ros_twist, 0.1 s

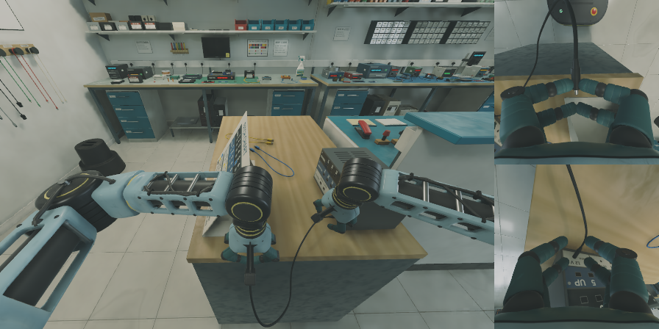R 458 -243 924, 30 -13 -95, 85 49 20, 23, tips 19 -20 131, 19 19 131, -19 19 131, -19 -20 131. L 333 -1 942, 5 0 -100, 0 100 0, 5, tips 19 10 109, 19 -11 109, -19 -6 107, -19 6 107. Base. Camera 141 1 1356, 80 2 -60, 2 -100 0

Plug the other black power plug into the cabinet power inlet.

right_twist: {linear: {x: -0.051, y: -0.016, z: 0.028}, angular: {x: 0.13, y: -0.22, z: 0.65}}
right_gripper: {position: 0.023}
right_thumb: {thumb_x: 0.000, thumb_y: 0.000, thumb_z: 0.000}
right_index: {index_x: 0.000, index_y: 0.000, index_z: 0.000}
right_middle: {middle_x: 0.000, middle_y: 0.000, middle_z: 0.000}
right_ring: {ring_x: 0.000, ring_y: 0.000, ring_z: 0.000}
left_twist: {linear: {x: 0.023, y: -0.069, z: -0.001}, angular: {x: -0.28, y: 0.00, z: 0.11}}
left_gripper: {position: 0.000}
left_thumb: {thumb_x: 0.000, thumb_y: 0.000, thumb_z: 0.000}
left_index: {index_x: 0.000, index_y: 0.000, index_z: 0.000}
left_middle: {middle_x: 0.000, middle_y: 0.000, middle_z: 0.000}
left_ring: {ring_x: 0.000, ring_y: 0.000, ring_z: 0.000}
cmd_vel: {linear: {x: 0.000, y: 0.000}, angular: {z: 0.00}}
